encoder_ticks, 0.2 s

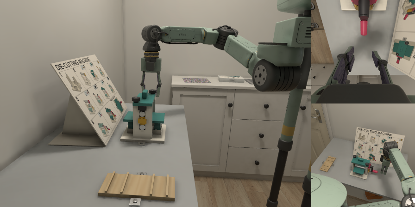R joints 69 109 -84 106 -70 90 119, 685 -110 895, 0 0 -100, 99 15 0, 50. Torso joints 590. Base. Camera 452 811 1118, 21 -94 -28, -97 -23 2
2835,3287,1089,3254,1250,3071,3406,50,590,0,0,2048

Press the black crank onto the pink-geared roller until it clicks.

2854,3310,1117,3194,1277,3114,3343,80,590,0,0,2048
